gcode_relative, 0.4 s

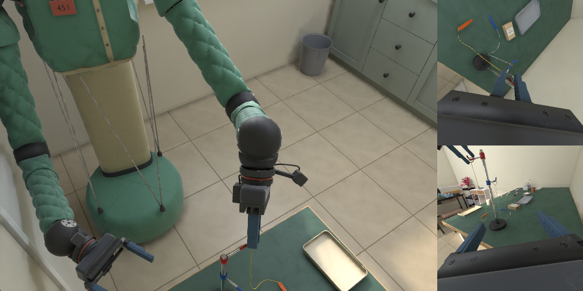R 859 -54 141, 75 66 -7, 66 -74 13, 110. L 942 201 293, 57 -27 -78, 61 -50 61, 19. Camera 1233 7 950, -63 25 -74, 37 93 0

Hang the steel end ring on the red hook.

T2 G91 G1 X-0.5 Y-0.6 Z0.7 A-0.1 B-0.2 C0.3 S35.6
